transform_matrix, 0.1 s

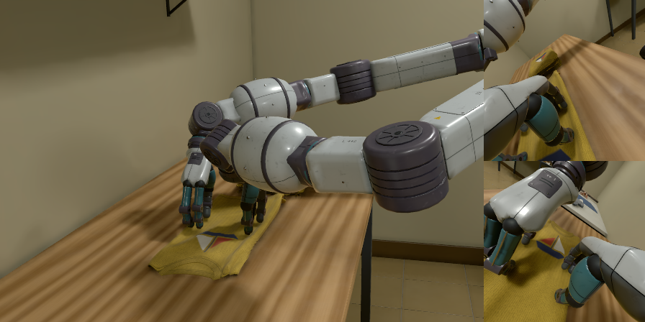R 868 206 834, 0 2 -100, -1 100 2, 50, tips 21 23 153, 30 93 155, 6 93 154. L 733 209 833, 1 -2 -100, -1 100 -2, 50, tips 21 -23 153, 30 -93 154, 6 -93 154. Base. Camera 355 1431 1325, 30 -92 -26, -95 -30 -4
right matrix: -1.000 -0.008 -0.004 0.868 -0.008 1.000 0.022 0.206 0.004 0.022 -1.000 0.834; gripper: 0.050; thumb: 0.021 0.023 0.153; index: 0.030 0.093 0.155; middle: 0.006 0.093 0.154
left matrix: -1.000 -0.008 0.006 0.733 -0.008 1.000 -0.020 0.209 -0.006 -0.020 -1.000 0.833; gripper: 0.050; thumb: 0.021 -0.023 0.153; index: 0.030 -0.093 0.154; middle: 0.006 -0.093 0.154
base: 0.000 0.000 0.000

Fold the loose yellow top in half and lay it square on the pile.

right matrix: -1.000 -0.008 -0.004 0.868 -0.008 1.000 0.022 0.206 0.004 0.022 -1.000 0.830
left matrix: -1.000 -0.008 0.006 0.733 -0.008 1.000 -0.020 0.209 -0.006 -0.020 -1.000 0.830; gripper: 0.049; index: 0.030 -0.092 0.154
